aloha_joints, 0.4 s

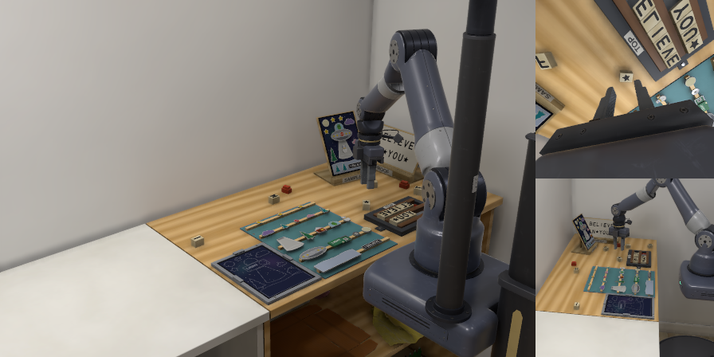R joints 27 51 74 2 59 -95, 512 -224 82, -5 6 -100, -92 39 7, 36. Torso joints 516. Base. Camera -676 1090 844, 72 -57 -39, -62 -78 -1
[0.474, 0.889, 1.298, 0.035, 1.029, -1.656, 0.32, 0.516, 0.000, 0.000, 0.000]

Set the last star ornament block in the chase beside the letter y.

[0.460, 0.888, 1.391, 0.007, 0.869, -1.242, 0.32, 0.516, 0.000, 0.000, 0.000]
